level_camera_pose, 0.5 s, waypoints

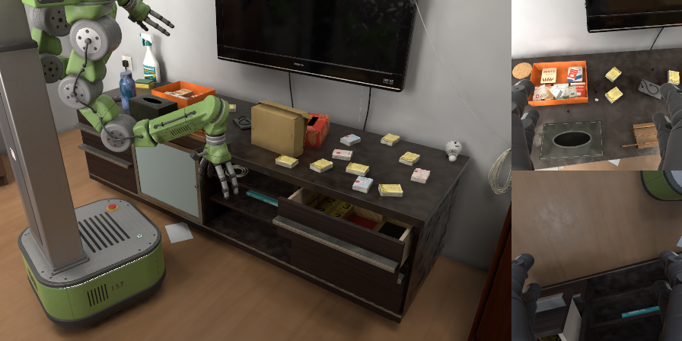R -123 725 1262, 0 100 0, -63 0 78, 126, tips 18 -74 147, 18 74 147, -18 74 147, -18 -74 147. L -402 350 1906, 52 66 54, 73 0 -69, 126, tips 18 74 147, 18 -74 147, -18 -74 147, -18 74 147. Base. Camera 1271, 0 47 88, 100 0 0
R469681566500600500437500578126t500500500i500500500m500500500r500500500 L399587726552566554573500431126t500500500i500500500m500500500r500500500 B500500500

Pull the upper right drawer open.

R469681565500600500437500578126 L400587726551566554573500431126 B568389357
